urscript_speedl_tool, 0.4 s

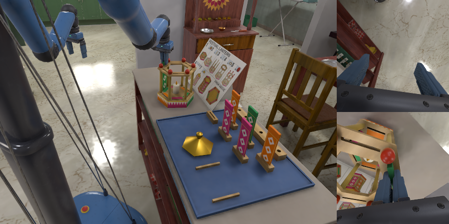R -5 510 1218, 8 98 16, -90 0 43, 9. L -501 494 1259, 0 100 0, -87 0 49, 94. Base. Camera 1535, 2 57 82, 100 -3 0

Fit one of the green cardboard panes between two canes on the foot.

speedl(in_tool([0.002, 0.000, 0.000, 0.00, 0.00, 0.00]), a=5) # right
rq_move(168) # right
speedl(in_tool([0.000, 0.000, 0.000, 0.00, 0.00, 0.00]), a=5) # left
rq_move(0) # left
set_base([0.000, 0.000, 0.000])
